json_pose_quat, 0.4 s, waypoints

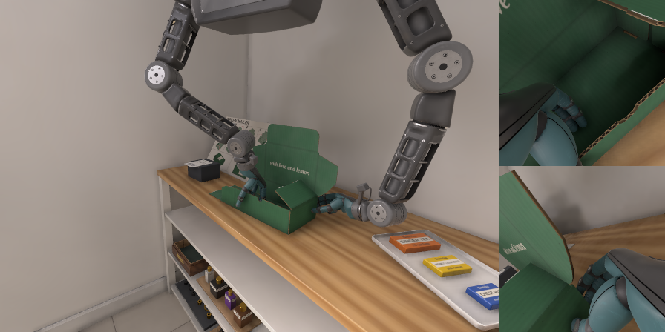R 114 -187 828, -27 87 -41, 96 29 -1, 26, tips 11 29 123, 24 70 125, 6 68 125, -10 41 61. L 24 14 806, -33 9 -94, -90 28 35, 67, tips 15 3 124, 22 -78 124, 6 -80 124, -10 -41 65. Base. Camera -619 -440 1185, 78 56 -29, 59 -81 3
{"right": {"position": [0.114, -0.187, 0.828], "rotation": [0.439, -0.502, -0.672, -0.322], "gripper": 0.026, "thumb": [0.011, 0.029, 0.123], "index": [0.024, 0.070, 0.125], "middle": [0.006, 0.068, 0.125], "ring": [-0.010, 0.041, 0.061]}, "left": {"position": [0.024, 0.014, 0.806], "rotation": [0.108, 0.586, -0.791, -0.139], "gripper": 0.067, "thumb": [0.015, 0.003, 0.124], "index": [0.022, -0.078, 0.124], "middle": [0.006, -0.080, 0.124], "ring": [-0.010, -0.041, 0.065]}, "base": [0.000, 0.000, 0.000]}

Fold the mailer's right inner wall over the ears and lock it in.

{"right": {"position": [0.109, -0.183, 0.828], "rotation": [0.405, -0.558, -0.630, -0.358], "gripper": 0.038, "thumb": [0.015, 0.020, 0.124], "index": [0.024, 0.075, 0.125], "middle": [0.006, 0.075, 0.126], "ring": [-0.010, 0.040, 0.066]}, "left": {"position": [0.016, 0.021, 0.794], "rotation": [0.115, 0.581, -0.790, -0.158], "gripper": 0.073, "thumb": [0.015, 0.000, 0.125], "index": [0.024, -0.088, 0.125], "middle": [0.006, -0.087, 0.125], "ring": [-0.010, -0.041, 0.064]}}
